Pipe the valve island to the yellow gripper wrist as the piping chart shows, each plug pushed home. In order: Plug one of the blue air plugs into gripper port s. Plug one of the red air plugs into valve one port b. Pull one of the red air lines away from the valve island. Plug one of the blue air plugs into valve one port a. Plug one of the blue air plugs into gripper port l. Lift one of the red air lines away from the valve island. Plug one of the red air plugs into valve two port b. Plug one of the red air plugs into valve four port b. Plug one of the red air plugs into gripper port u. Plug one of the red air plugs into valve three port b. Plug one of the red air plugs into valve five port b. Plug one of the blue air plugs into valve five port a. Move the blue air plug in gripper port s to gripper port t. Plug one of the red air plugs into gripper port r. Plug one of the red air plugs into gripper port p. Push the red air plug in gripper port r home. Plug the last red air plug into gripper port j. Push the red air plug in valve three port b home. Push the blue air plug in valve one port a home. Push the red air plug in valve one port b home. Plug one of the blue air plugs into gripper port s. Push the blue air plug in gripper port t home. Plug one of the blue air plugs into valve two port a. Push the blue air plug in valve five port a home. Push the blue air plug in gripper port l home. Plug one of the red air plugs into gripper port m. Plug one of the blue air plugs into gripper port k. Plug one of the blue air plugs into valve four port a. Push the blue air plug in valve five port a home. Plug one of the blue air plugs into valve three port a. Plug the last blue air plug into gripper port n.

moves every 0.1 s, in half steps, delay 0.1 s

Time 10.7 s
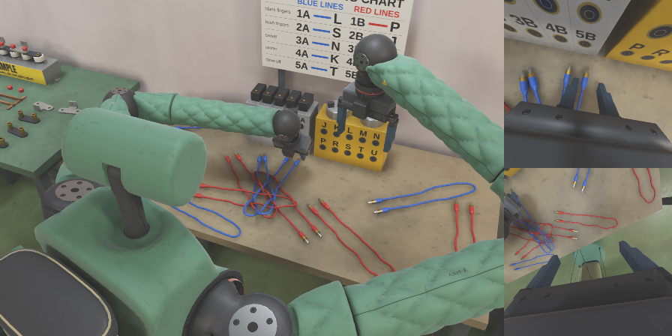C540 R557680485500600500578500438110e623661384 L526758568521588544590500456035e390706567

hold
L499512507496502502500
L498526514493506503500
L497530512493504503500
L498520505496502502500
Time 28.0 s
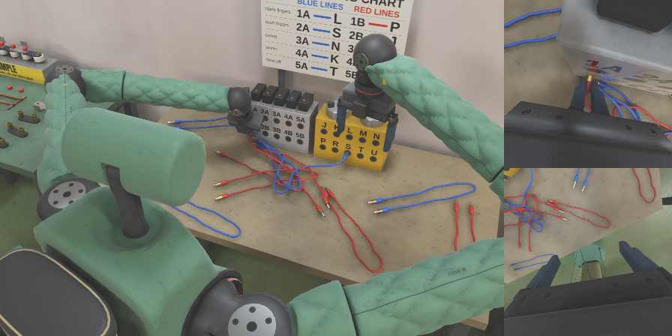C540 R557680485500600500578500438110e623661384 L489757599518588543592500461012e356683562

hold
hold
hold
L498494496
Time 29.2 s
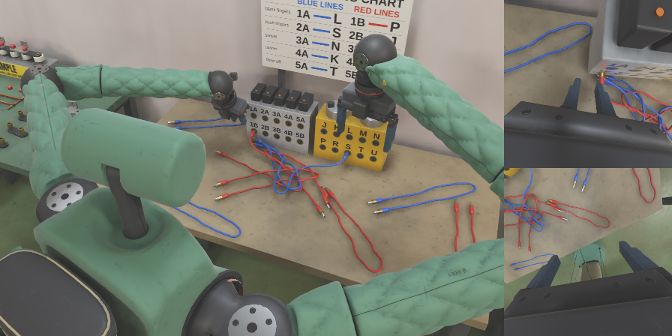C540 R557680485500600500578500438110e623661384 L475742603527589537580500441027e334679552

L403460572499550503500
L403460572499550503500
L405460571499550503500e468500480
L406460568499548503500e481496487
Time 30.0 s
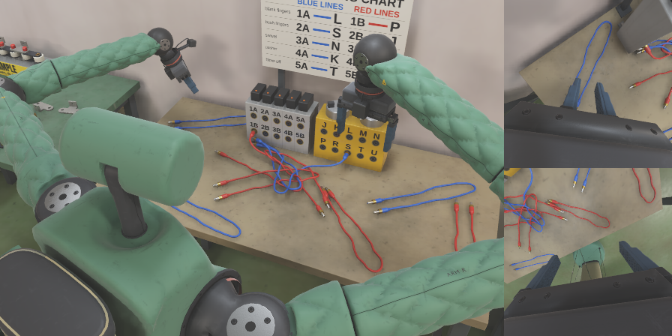C540 R557680485500600500578500438110e623661384 L437728632542590511526500403027e318681542

L483490510
hold
hold
hold
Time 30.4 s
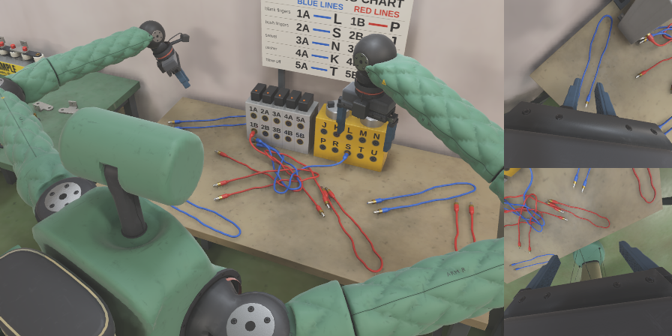C540 R557680485500600500578500438110e623661383 L433727634542591509520500402027e318681542

hold
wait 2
L500494496
hold
hold
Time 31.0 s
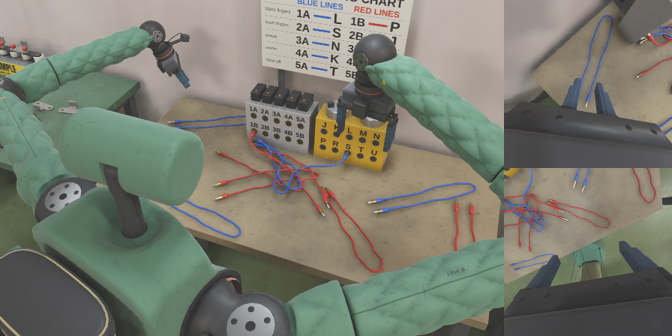C540 R557680485500600500578500438110e623661383 L433727634541591509520500402027e318681542

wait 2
R497498499501500502500
R492502502502502504500
R486504504502504508500
R481506507501506513500e501510511
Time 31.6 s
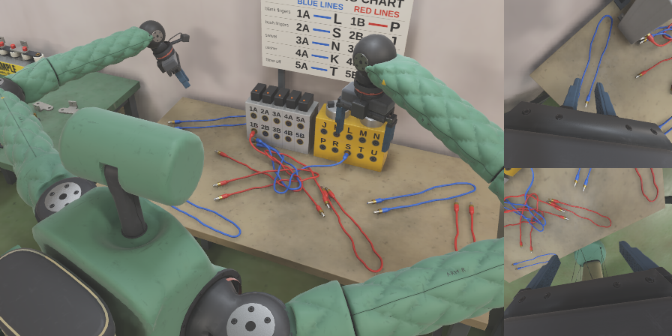C540 R555681486496600500577503436110e623662384 L433727634541591509520500402027e318681542

R476506509503508516500e499508512
R470508512505510520500e500516513
R462508513504510522500e501520515
R457508516502512528500e500520518
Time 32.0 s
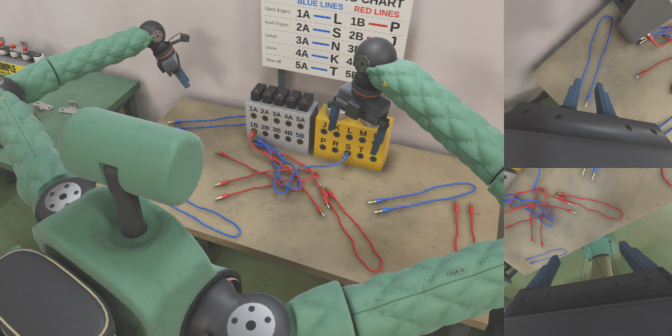C540 R549683489484599503572514432110e624664385 L433727634541591509520500402027e318681542

R450508521502516532500e500520518
R447506523501520535500e500522518
R442502523500522538500e500526518
R436498524497524541500e499526521
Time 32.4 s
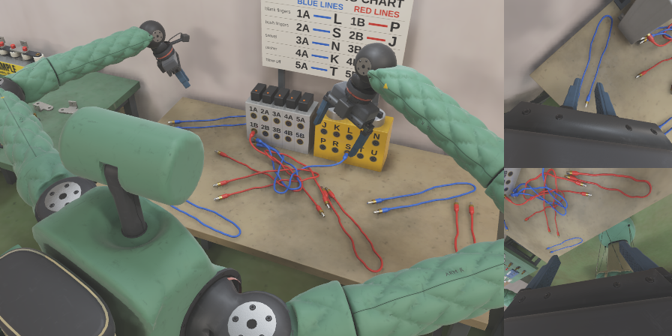C540 R538685494461592507557530423110e624667387 L433727634541591509520500402027e318681542

R432492525493526545500e499524521
R431486528490528549500e499526521
R431480532485532553500e499534522
R433474536481536558500e499538522
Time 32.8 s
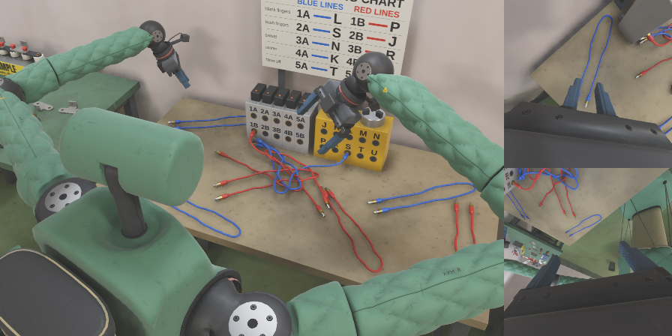C540 R523683501434575511528538412110e624672389 L433727634541591509520500402027e318681542

R437468541476538562500e498536523
R443464544473538564500e495536527
R453460551468540564500e495536527
R465458556463542566500e495540527
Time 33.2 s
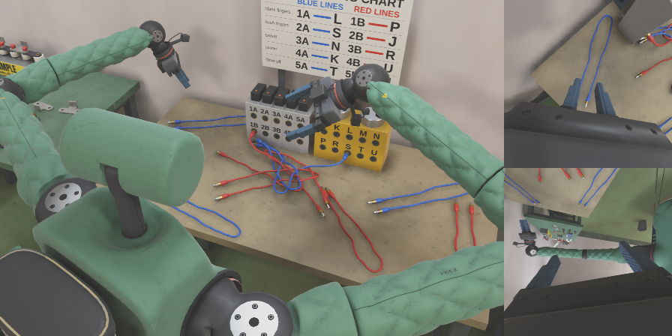C540 R511676511412544521488521403110e623677393 L433727634541591509520500402027e318681542

R479458563457542569500e496540524
R490462569454542570500e494544525 Le513492509
R505470577449544570500e495548527
R519482582445544570500e492548526 Le513500509
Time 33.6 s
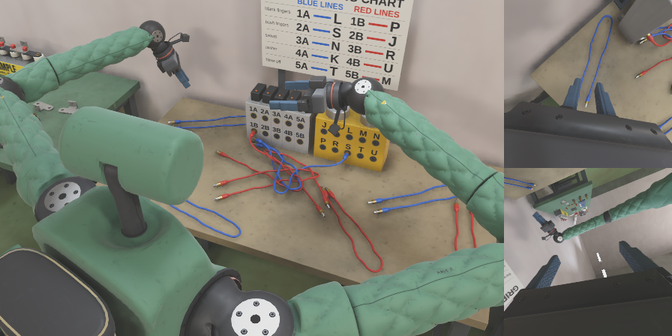C540 R509669526409509540459475412110e623684396 L433727634541591509520500402027e317680542

R532492587442544574500e492546526
R543508586440544575500e490548527
R552524586437542574500e491546524
R554538583434542575500
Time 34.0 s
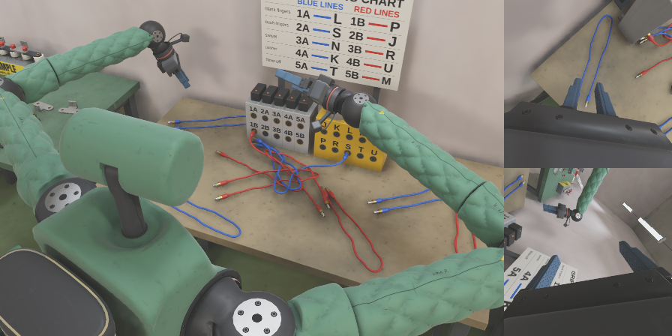C540 R517671544426489566465422448110e622691400 L433727634541591509520500402027e317681542

R553552579429540580500
R542562571426538581500
R528562560427534581500
R511560546430530577500e482514546
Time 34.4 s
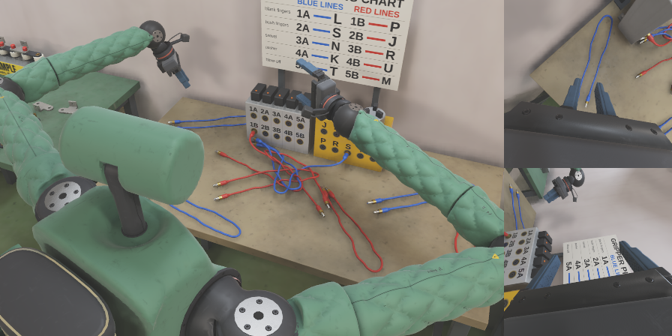C540 R525683560452496588512401502110e619696405 L433727634541591509520500402027e317680542

R497560532433524569500e483506543
R486560522434522566500e482492546
R482560513434524562500
R480570505434526557500
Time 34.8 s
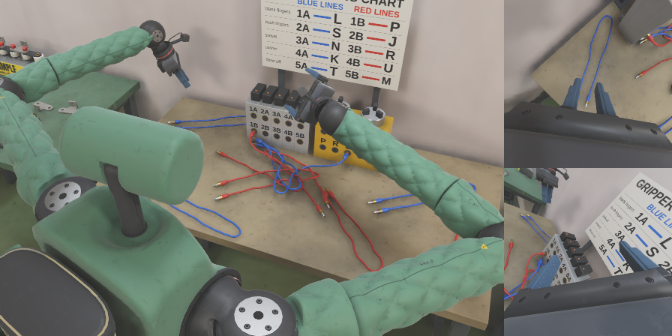C540 R523696566464519591559429538110e616696413 L433727634541591509520500402027e317681542

R487576500434530549500
R497586493435532540500 L501496497
R508584485440530528500e481506535
R518580478446528517500e486512527
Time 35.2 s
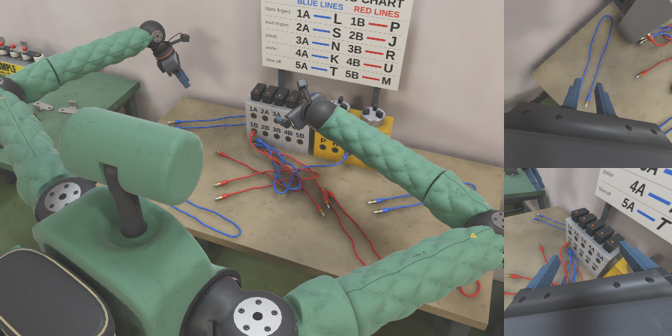C540 R523714565473551582584471545110e613696419 L433727634541591509520500402027e318680542

R527574472451526510500e484514527
R532570469455524503500e485520525
R531564468458520500500e486522522
R530558466460518499500e487522519
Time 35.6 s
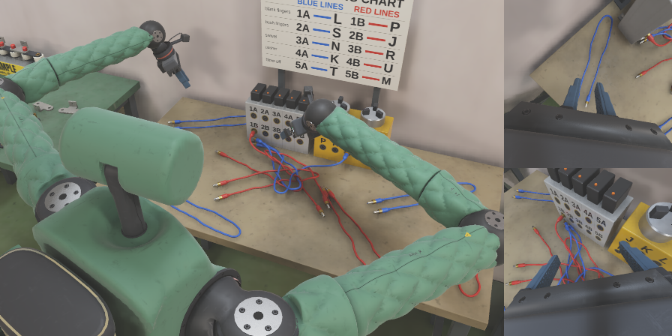C540 R528730560483574565592489537110e611699422 L433727634541591509520500402027e317681542

R528548465464516499500e487520519
R525542464466514498500e488522517
R522538463470512497500e488522517
R520532466472510498500e488518517
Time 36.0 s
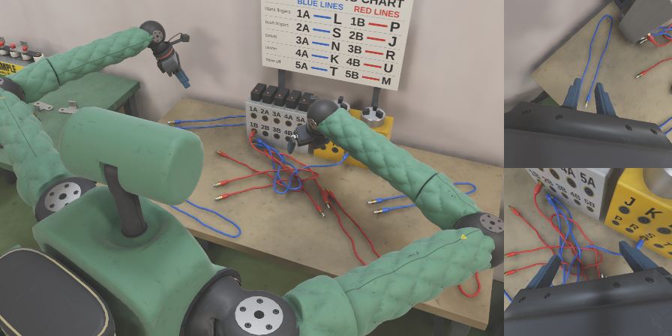C540 R534740553490588546596496529110e610702423 L433727634541591509520500402027e317680542

R516526468475508499500e491516513
R515520471479506499500e488514517
R511518473481506498500e491512513
R509514476484504499500e491512513
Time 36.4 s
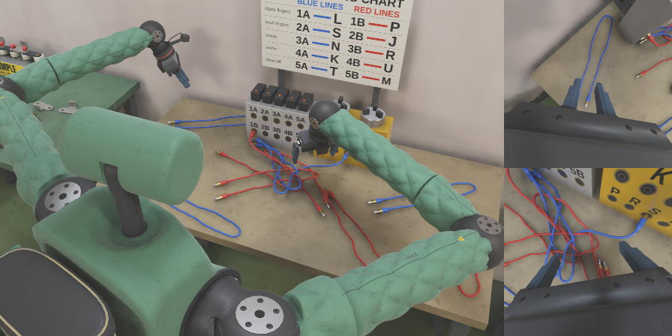C540 R537745547493595532597499524110e610705424 L433727634541591509520500402027e317681542

R507508481488504499500e491512513
R505504487491502500500e492514511
R502502490
R501500493497500499500
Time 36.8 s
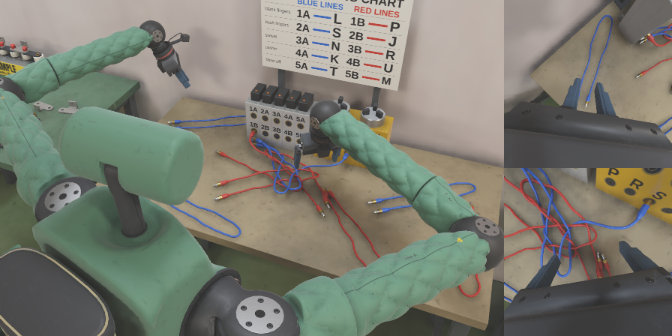C540 R538747545494597525597501523110e609706424 L433727634541591509520500402027e317681542

hold
hold
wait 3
R500494496
R500492496
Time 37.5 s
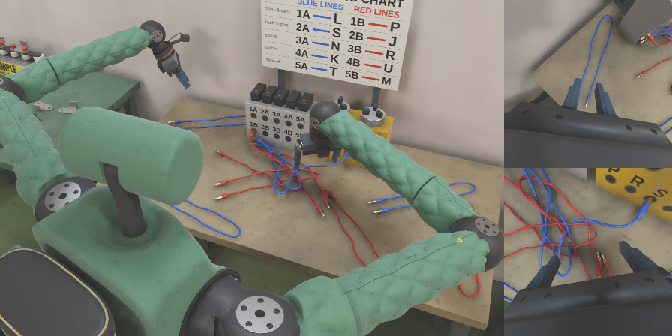C540 R538747544494597525597500523110e609706424 L433727634541591509520500402027e317681542

hold
hold
hold
R501514497500500500460
R500528496500502500460
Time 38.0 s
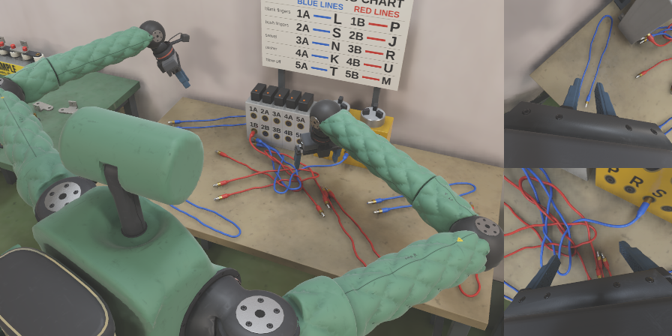C540 R538747544494597525597500523110e609706424 L433727634541591509520500402027e317681542

R498538496500502500460
R499536498502500499460
R501526497502498499460
R500510496500500500471
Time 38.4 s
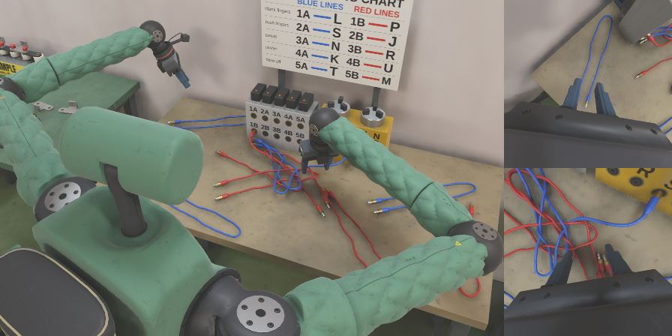C540 R538755544495597525598500522041e609710424 L433727634541591509520500402027e317681542

hold
hold
R501496497
hold
R502498499500498500500
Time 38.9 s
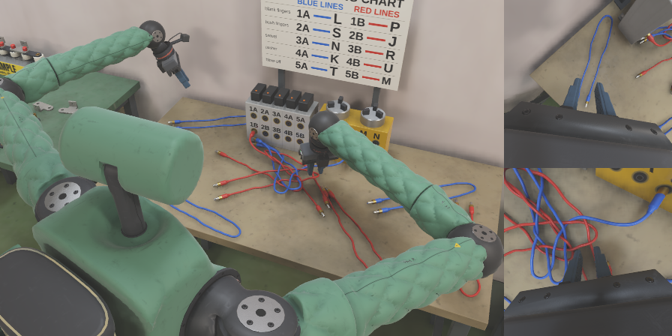C540 R538755544495597525598500522022e609711424 L433727634541591509520500402027e317681542

R503512501500494500500
R506526504501488502500
R506530504501488502500
R505524502500492500500
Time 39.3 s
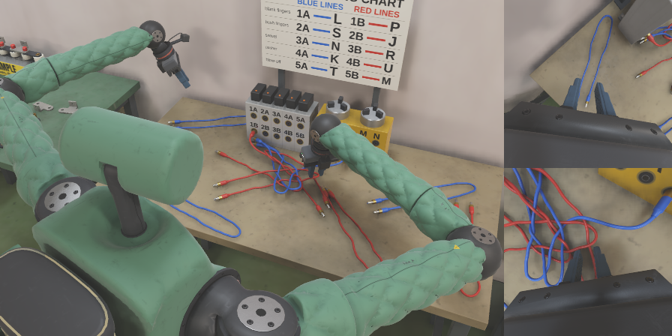C540 R539760545492597525596501528022e608713423 L433727634541591509520500402027e317681542

R502516499e494506510
R499512498502498499500
R499510498
R500514496
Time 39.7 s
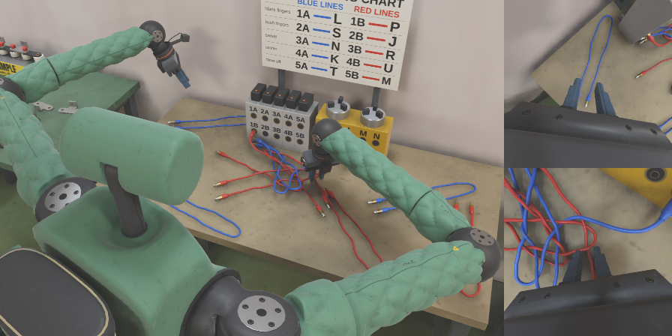C540 R539764546492597525595500530022e608714423 L433727634541591509520500402027e317681542

R501512497
R501510497
R501508497
hold
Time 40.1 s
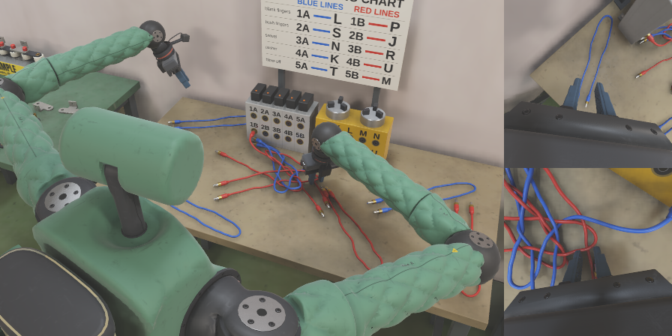C540 R539766546492597525595500530022e608715423 L433727634541591509520500402027e317681542

R501502497
R501500497500500500478
hold
hold
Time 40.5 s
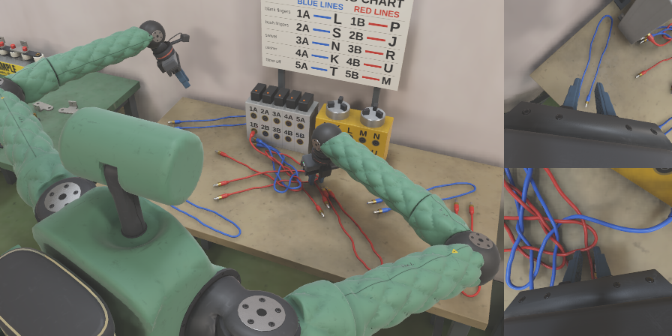C540 R539766546492596525595500530019e608716423 L433727634541591509520500402027e318681542

hold
R501500497
hold
hold
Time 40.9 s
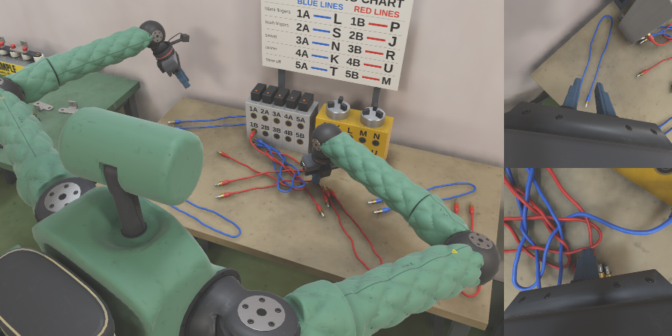C540 R539767546492596525595500530000e608716423 L433727634541591509520500402027e318681542

hold
hold
R501494497499500498522
R503488496
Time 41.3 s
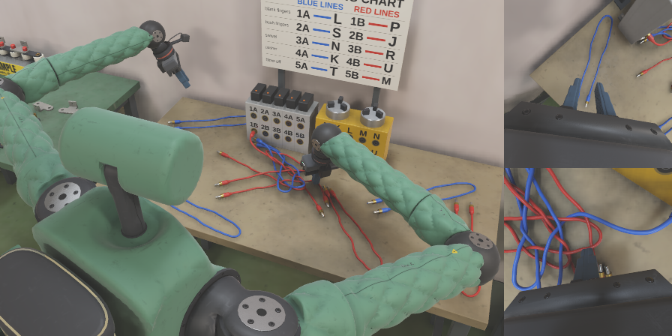C540 R539766546492597525595500530000e608716423 L433727634541591509520500402027e318681542

R505480487500500500500
R506476480
R505482482
hold
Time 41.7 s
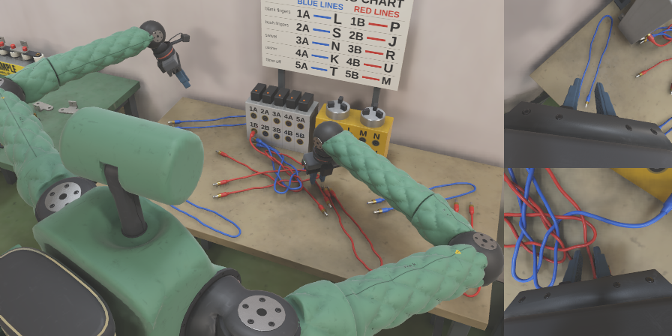C540 R540763543492597525595500530022e610714421 L433727634541591509520500402027e317681542

hold
hold
hold
hold
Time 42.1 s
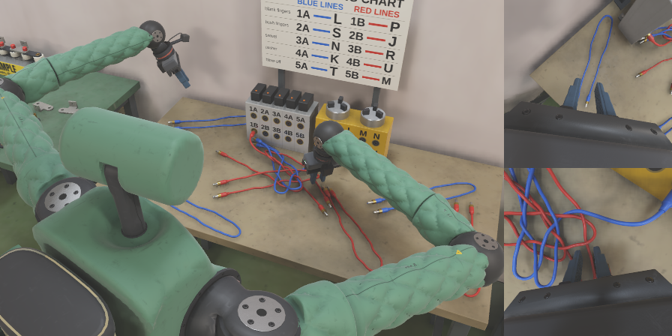C540 R540763543492597525595500530022e609714421 L433727634541591509520500402027e317681542

hold
R501504497
R499514498
R499520498
R501518497
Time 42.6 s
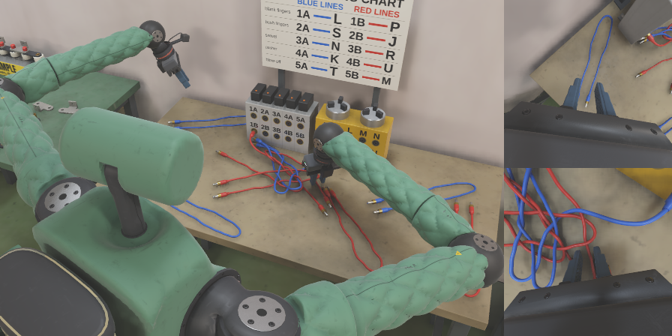C540 R540766543492597525595500530022e609716421 L433727634541591509520500402027e317681542

R501512497
hold
R499500498
R501498497500500500478
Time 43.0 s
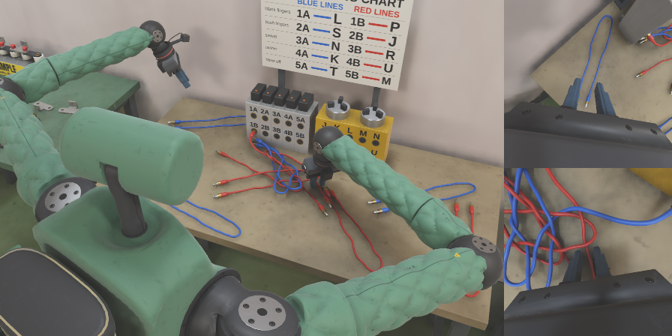C540 R540768543492597525595500530022e609717421 L433727634541591509520500402027e317681542

hold
hold
hold
hold
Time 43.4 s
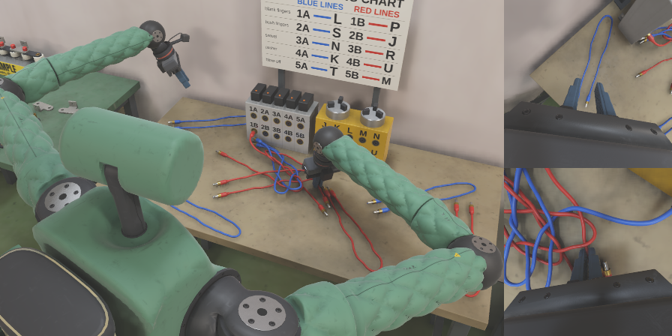C540 R540768543492597524595500530005e609717421 L433727634541591509520500402027e317681542

hold
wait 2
R487494486500506500500
R472492473500512500500
R461490465500516500500e496502506
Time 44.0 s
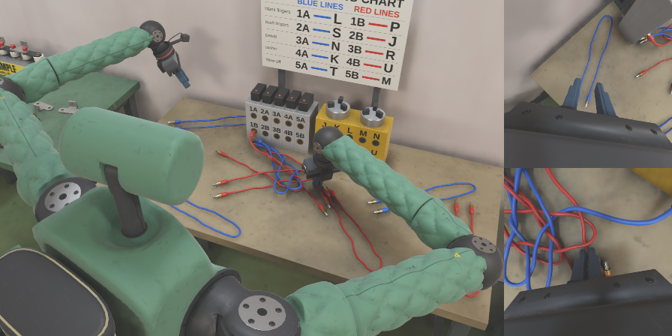C540 R537767541493597525596500526005e609717420 L433727634541591509520500402027e317681542

R459490464500516500500e495498509
R458488462500516500500
R458490462500516500500
R458492462500516500500
